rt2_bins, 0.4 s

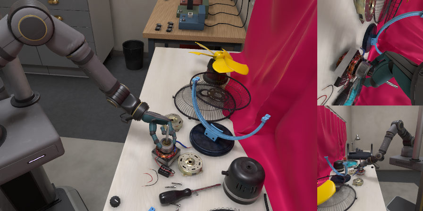R 319 459 73, 81 -21 -54, 25 97 0, 24, tips 12 12 104, 12 61 105, 5 38 52. Camera 714 119 642, -62 48 -63, 61 79 0

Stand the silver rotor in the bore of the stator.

0 129 128 121 131 136 128 227 128 128 128 128 128 128 128 128 128
